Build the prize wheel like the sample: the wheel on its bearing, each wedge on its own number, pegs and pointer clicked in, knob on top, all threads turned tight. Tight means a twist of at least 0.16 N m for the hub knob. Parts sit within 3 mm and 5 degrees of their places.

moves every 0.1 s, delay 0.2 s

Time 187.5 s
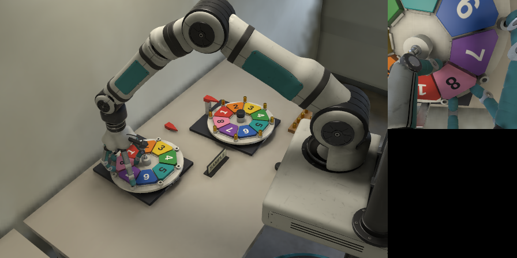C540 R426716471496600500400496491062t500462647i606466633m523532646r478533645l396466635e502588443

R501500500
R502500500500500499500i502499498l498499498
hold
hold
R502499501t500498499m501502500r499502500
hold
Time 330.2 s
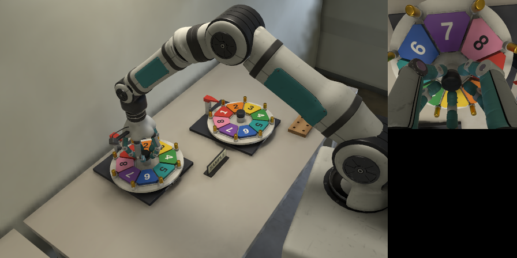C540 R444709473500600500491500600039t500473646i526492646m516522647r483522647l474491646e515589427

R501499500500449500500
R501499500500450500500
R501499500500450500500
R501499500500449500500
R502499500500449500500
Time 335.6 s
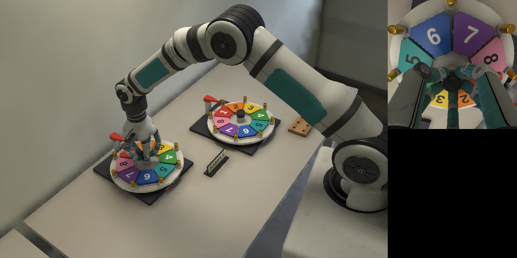C540 R444709473500600500484500599027t500479646i520492646m513516647r488519647l479494646e515588427

R502498501500551500500
R502499501500551500500
R502498501500551500500
R502498501500551500500
R502499501500550500500
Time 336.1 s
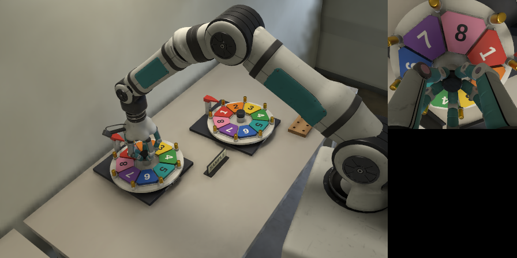C540 R444709473500600500572500569027t500479646i520493646m513516647r488519647l479493646e515589427

R502498501500550500500
R502498501500551500500i487509492m489488492r509486492l515504492
R502499501501545500500
R501498501501525500500
R501498500
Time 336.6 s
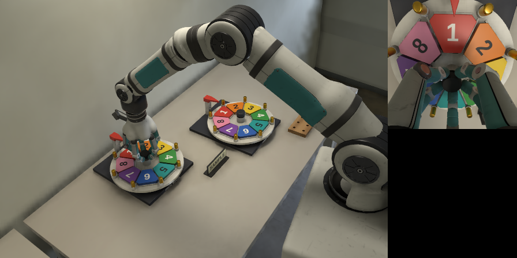C540 R444709473500600500598500481027t500479646i520493646m512517647r487519647l479493647e515589427

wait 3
Ri487507493m491487492l515506492
hold
hold
Rt500507497i491504495m494491495r507491495l510504495
Rt500502499i498501499m498498499r502498499l502501499
Rt500499500i501500500m500501500r500501500l499500500
hold
R501498500500499500500t500499500i501500500m500500499r500500499
R501498500500495500500m501500500r500500499l500500499
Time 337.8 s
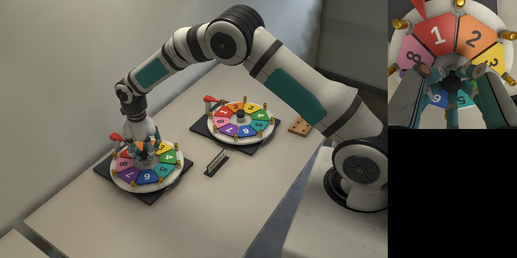C540 R444709473500600500595500468030t500477647i521493647m513518647r486520648l477493647e515589427

R501499500500478500500t500496499i504499499m502503499r498503499l497499499
R501499500500459500500t500495499m503503499l496499499
R502499500500451500500i503499500l496499500
R502499500500449500500t500499500m502502500l499500500
R501499500499449500500r500500501
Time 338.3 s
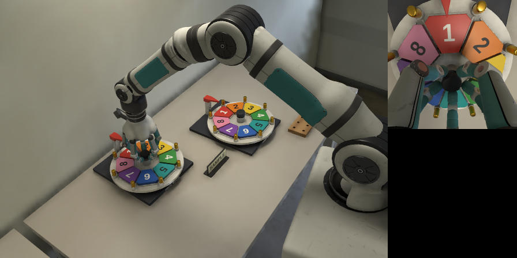C540 R444709473500600501599500511037t500473646i524492646m515521646r484523646l474492646e515588427

R501499500499450500500i501500500r500499500
R501499501500450500500
R501499500500449500500
R501499500500449500500
R501499500500450500500
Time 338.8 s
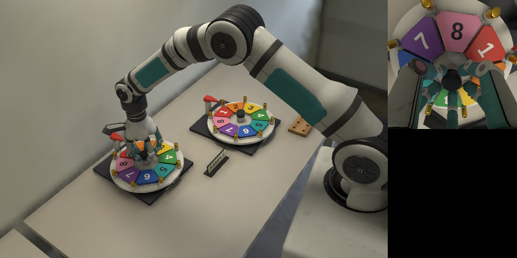C540 R444709473500600500548500588039t500473646i526492646m516522646r484522647l474492646e515589427

R501499500500450500500
R501499500500449500500
R501499500500449500500
R501499500500450500500
R501499500500450500500
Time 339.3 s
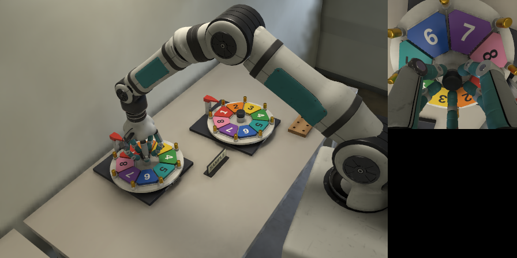C540 R444709473500600501454499589039t500473646i526492646m516522646r484522647l474492646e515588427

R501499500500449500500
R501499500500449500500
R502499500500450500500
R502499500500450500500
R501499500500449500500
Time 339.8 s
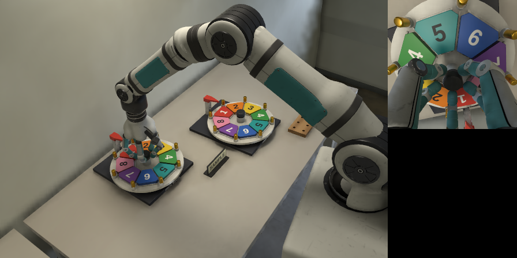C540 R444709473500600500401500513039t500473646i526492646m516522646r484522647l474492646e515588427

R501499500500449500500
R501499500500450500500
R501499500500450500500
R501499500500449500500
R501499500500449500500
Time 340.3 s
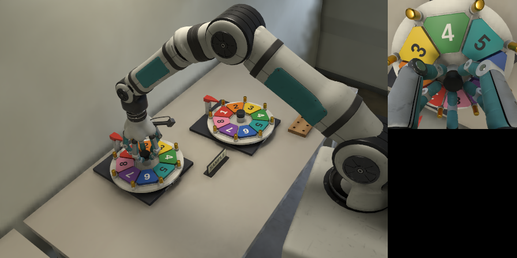C540 R444709473500600500433500426039t500473646i526492646m516522646r484522647l474492646e515588427

R501499500501450500500
R501499500501450500500
R501499500500449500500
R501499500500449500500
R501499500500456500500
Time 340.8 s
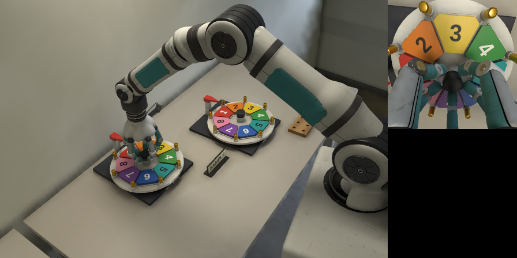C540 R444709473500600500523500403039t500473646i526492646m516522646r484522647l474492646e515588427

R501499500500475500500
hold
hold
hold
hold
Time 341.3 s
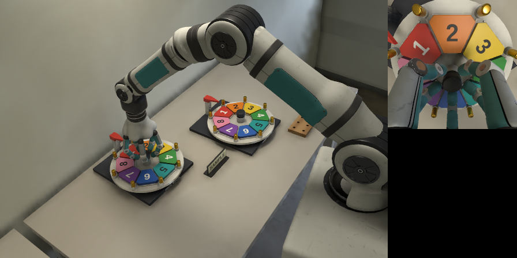C540 R444709473500600500568500427039t500473646i526492646m516522646r484522647l474492646e515589427

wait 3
Rt500501500i499500500m499499500r501498500l501500500
Rt500504500i496501500m497496500r503496500l504501500
R501500500500501500500
R501500500500505500500t500504500i496501500m497496500r503496500l504501500
R501499500500522500500t500504500i496501500m499498500r500500499l504501500
R501499500500541500500t500502501i496501501m500501500l500500501
R501499500500550501500t500499500i496501500r499500499l499500500
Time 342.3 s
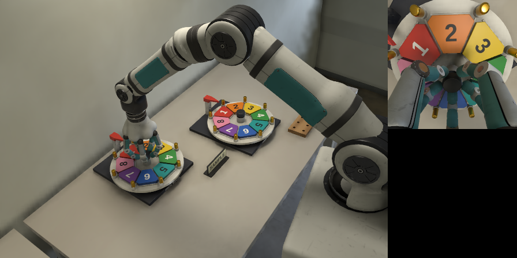C540 R444709473500600500562500422031t500477646i522493646m514519647r486520647l477493646e515589427

R501499500500551501500t500502499i497501498m496495498r503495498l505501498
R501499500500551500500t500507497i492503495m493490495r507490496l510503495
R501499500500551500500t500511495i487506491m490486492r510486492l516505492
R501499500500550500500i486507492m490487492r509486492
R501498501500550500500
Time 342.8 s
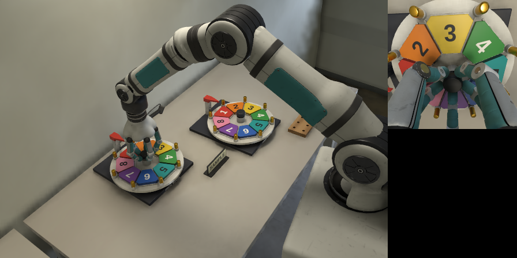C540 R444709473500600500473500404028t500479646i520491646m514518647r487519646l479493646e515589427

R501498501500551500500
R501498501500551500500m489488492r509487493
R501498501500551501500
R501498501500551501500
R501498501500550500500
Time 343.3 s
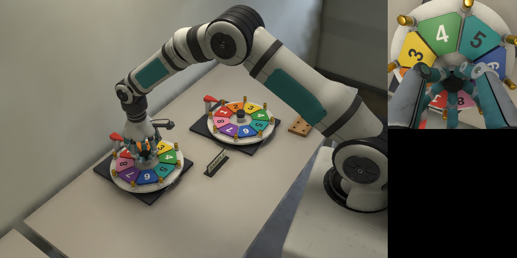C540 R444709473500600500406500467027t500480646i519491646m514517646r487519646l480494646e515589427

R500498501500550500500
R500498501500551500500
R501498501500551500500i487509492l513504493
R501498502500551500500
R501498502500551500500
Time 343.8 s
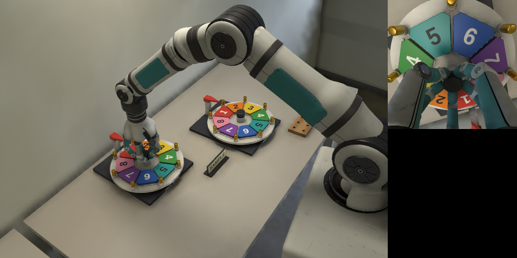C540 R444709473500600500420500559027t500479646i519491646m514517646r487518646l480493646e515589427

R501498502500550500500
R501498502500550501500
R501498502501551501500
R501498502500551500500
R501498502500551500500
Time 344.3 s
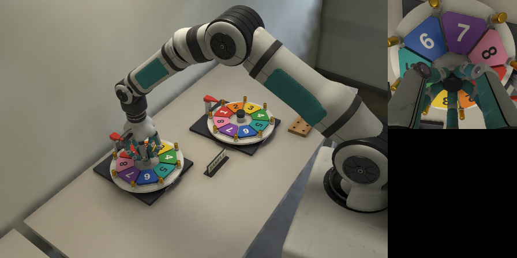C540 R444709473500600500503500600027t500479646i519491646m514517646r487518646l480493646e515589427

R502498502500551500500
R502498502500550500500
R502498502500550500500
R502498502501551501500
R502498501501551501500r510489492
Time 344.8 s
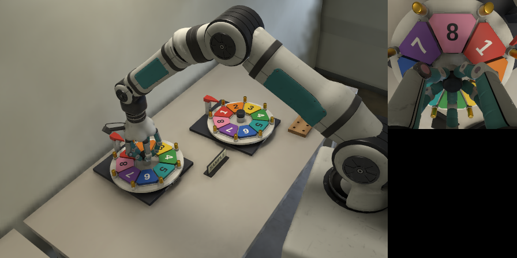C540 R444709473500600500584500554027t500479646i519491646m513517646r487518646l479493646e514589427

R502498501500551500500
R502498501500544500500
R502498501500525500500
Ri488509493l514504493
hold
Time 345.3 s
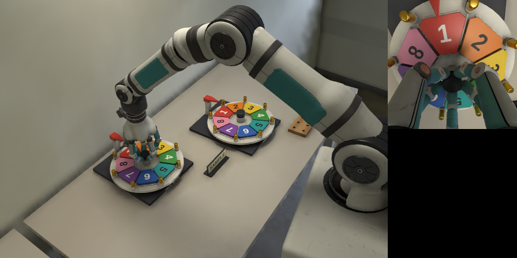C540 R444709473500600500595500470027t500479646i519491646m513517646r487518646l479493646e515589427

hold
Rt500506497i492506496m493492496r507492496l509503496
Rt500501499i498501499m498498499r502498499l502501499
Rt500499500i501500500m500501500r500501500l499500500
R502499501500499500500
R502499501500498500500t500499500m500501500r500501500
R502499501500495500500i501500500m501501500l500500499
